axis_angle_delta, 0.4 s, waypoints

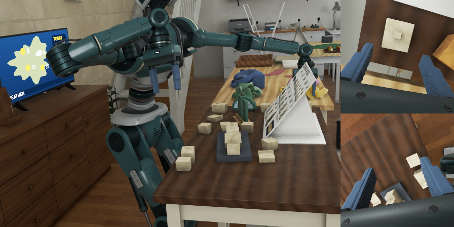R 303 -364 289, 19 -19 -96, -98 -1 -19, 66. L 522 549 74, 7 -25 -97, -95 -30 1, 69. Base. Camera 914 -1365 522, -50 83 -26, 86 50 -7

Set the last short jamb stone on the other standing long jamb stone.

right position: 0.0 0.0 0.0
left position: 1.1 -2.4 -4.4; rotation: 0.63 -0.78 0.00 0.7
